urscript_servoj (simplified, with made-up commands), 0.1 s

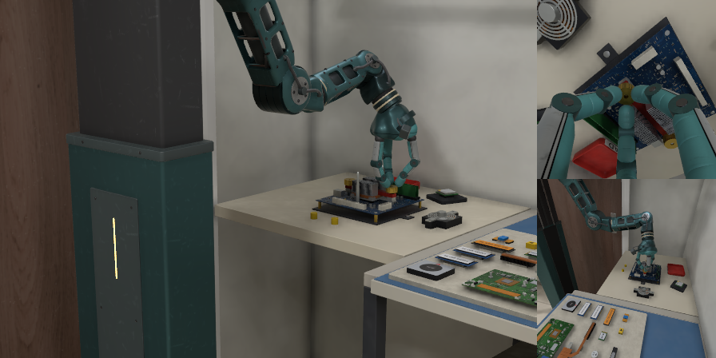R joints 0 21 80 -37 -87 -110, 521 -64 78, 0 1 -100, -30 95 1, 14, tips 0 -15 152, 13 8 153, -14 8 153. Torso joints 768. Base. Camera -990 -1037 496, 73 64 -23, 66 -75 -1
servoj([-0.0018, 0.3670, 1.3930, -0.6528, -1.5228, -1.9237])
rq_move(231)
set_thumb([0.000, -0.015, 0.152])
set_index([0.013, 0.008, 0.153])
set_middle([-0.014, 0.008, 0.153])
set_torso([0.768])
set_base([0.000, 0.000, 0.0000])

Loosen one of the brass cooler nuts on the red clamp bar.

servoj([-0.0136, 0.4612, 1.2355, -0.7072, -1.7298, -1.5663])
rq_move(230)
set_index([0.013, 0.008, 0.152])
set_middle([-0.013, 0.008, 0.153])
set_base([0.000, 0.000, 0.0002])
